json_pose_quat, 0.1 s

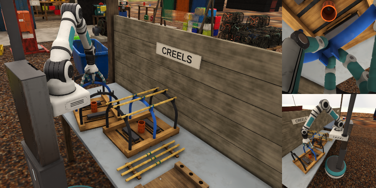R 458 379 282, 1 1 -100, 29 96 1, 16, tips 0 -16 146, 90 -29 145, 8 14 146, -7 14 146, -92 -30 144. Base. Camera -328 -1001 967, 62 64 -45, 73 -68 3
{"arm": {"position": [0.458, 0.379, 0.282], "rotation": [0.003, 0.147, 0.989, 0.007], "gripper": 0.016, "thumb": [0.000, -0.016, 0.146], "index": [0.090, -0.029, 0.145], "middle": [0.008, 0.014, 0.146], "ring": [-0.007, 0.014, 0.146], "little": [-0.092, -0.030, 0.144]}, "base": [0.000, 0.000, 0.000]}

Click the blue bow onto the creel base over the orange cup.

{"arm": {"position": [0.459, 0.379, 0.297], "rotation": [0.004, 0.147, 0.989, 0.006], "thumb": [0.000, -0.016, 0.145], "index": [0.090, -0.030, 0.145], "middle": [0.008, 0.014, 0.145], "ring": [-0.008, 0.014, 0.146]}}
